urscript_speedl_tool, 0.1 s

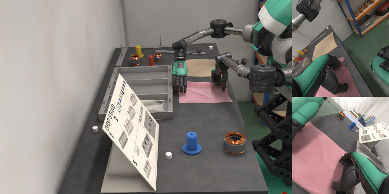R 138 819 1651, -1 100 0, -7 0 -100, 65, tips 15 6 125, 21 87 126, 4 85 125, -13 85 122, -28 86 109. L 338 820 1631, 0 100 0, -5 0 -100, 58, tips 15 -11 124, 21 -83 125, 4 -83 125, -12 -83 122, -28 -86 109. Base. Camera 845, -3 46 89, 100 7 0

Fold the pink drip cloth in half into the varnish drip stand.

speedl(in_tool([-0.008, 0.004, 0.008, 0.00, 0.00, 0.00]), a=5) # right
rq_move(97) # right
set_thumb([0.000, 0.000, 0.000]) # right
set_index([0.000, 0.000, 0.000]) # right
set_middle([0.000, 0.000, 0.000]) # right
set_ring([0.000, 0.000, 0.000]) # right
set_little([0.001, -0.013, 0.001]) # right
speedl(in_tool([0.000, 0.000, 0.000, 0.00, 0.00, 0.00]), a=5) # left
rq_move(103) # left
set_thumb([0.000, 0.000, 0.000]) # left
set_index([0.000, 0.000, 0.000]) # left
set_middle([0.000, 0.000, 0.000]) # left
set_ring([0.000, 0.000, 0.000]) # left
set_little([0.000, 0.000, 0.000]) # left
set_base([0.000, 0.000, 0.00])
